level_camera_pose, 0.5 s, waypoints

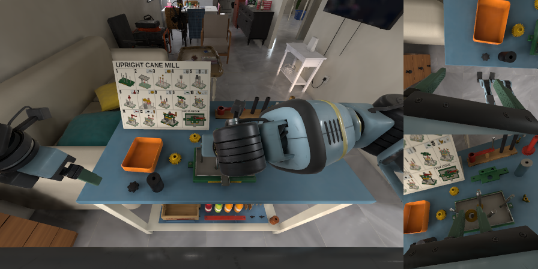R 55 339 266, -1 77 64, 100 1 -1, 26. L -311 326 158, 2 99 16, 98 1 -18, 110. Base. Head 0 48. Camera 511, 0 74 67, 100 0 0
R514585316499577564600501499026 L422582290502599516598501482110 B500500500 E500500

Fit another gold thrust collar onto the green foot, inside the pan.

R514587317500577564600500499000 L422581290
